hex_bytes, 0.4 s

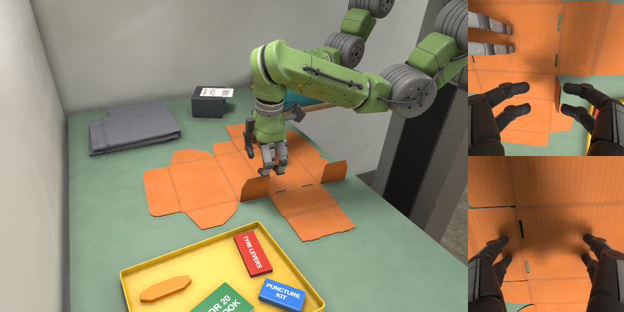R 99 525 849, 0 100 0, 30 0 -95, 119, tips 18 -68 147, 18 68 146, -18 69 146, -18 -68 146. L 68 456 670, -3 100 8, 32 9 -94, 47, tips 19 31 131, 18 -31 131, -18 -31 130, -18 31 131. Base. Camera 540, 0 54 84, 100 0 0

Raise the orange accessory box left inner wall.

8008048008008008000957FE7F17FC80080F7FB80080080080080180D9B0C26853800800800A12800800800800800800800800800800800800800800800
